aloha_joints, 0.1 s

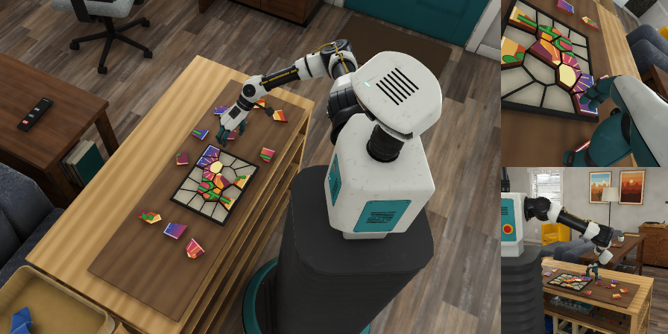R joints -28 66 91 108 -34 -66, 309 -472 76, 8 4 -100, 79 60 9, 67, tips 15 6 124, 24 88 126, 6 88 125, -10 40 66, -21 39 60. Torso joints 450. Base. Camera 299 522 1428, -3 -54 -84, -100 4 2
[-0.487, 1.160, 1.597, 1.891, -0.592, -1.152, 0.70, 0.015, 0.006, 0.124, 0.024, 0.088, 0.126, 0.006, 0.088, 0.125, -0.010, 0.040, 0.066, -0.021, 0.039, 0.060, 0.450, 0.000, 0.000, 0.000]

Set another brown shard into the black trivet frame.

[-0.460, 1.202, 1.412, 2.077, -0.674, -1.321, 0.70, 0.015, 0.005, 0.124, 0.024, 0.088, 0.126, 0.006, 0.088, 0.125, -0.010, 0.040, 0.065, -0.021, 0.039, 0.059, 0.449, 0.000, 0.000, 0.000]
